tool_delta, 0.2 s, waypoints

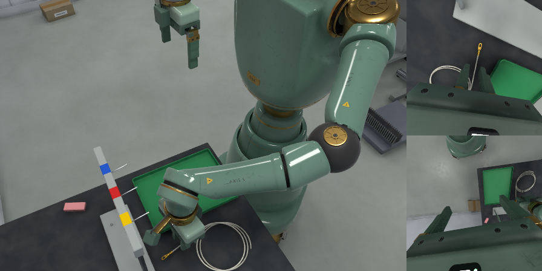R -56 471 668, 0 100 0, 55 0 -84, 110. L -52 768 342, -5 100 -4, -59 1 81, 22. Camera 813, 0 76 65, 100 0 0

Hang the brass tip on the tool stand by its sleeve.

R499500500 L501500500500500500500
